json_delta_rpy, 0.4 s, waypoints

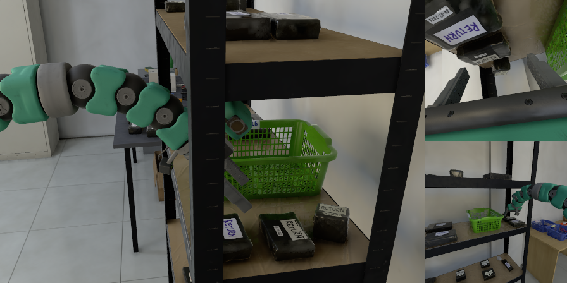R 420 -514 1165, 37 -57 -74, 84 55 0, 94. Camera -181 -861 1549, 76 53 -38, 57 -82 0

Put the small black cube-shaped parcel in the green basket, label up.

{"arm": {"position": {"x": 79.5, "y": -118.5, "z": -33.3}, "rotation": {"roll": -6.1, "pitch": -4.7, "yaw": -14.9}}}
